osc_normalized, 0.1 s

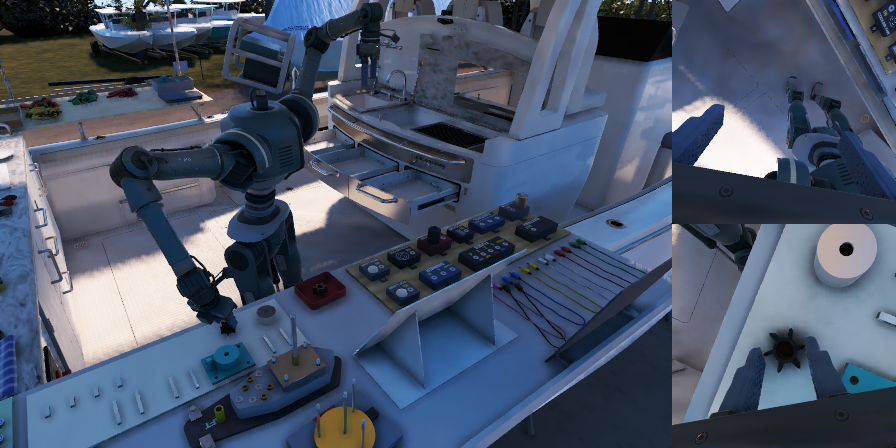R 132 -515 49, 3 40 -91, 100 -7 0, 39. L 312 276 536, 0 0 -100, 0 -100 0, 110. Base. Camera 689 -1257 865, -27 82 -51, 95 31 0

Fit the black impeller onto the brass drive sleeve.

[0.000, 0.000, 0.000, 0.000, 0.000, 0.000, -0.06, 0.000, 0.000, 0.000, 0.000, 0.000, 0.000, -1.00, 0.000, 0.000, 0.000]
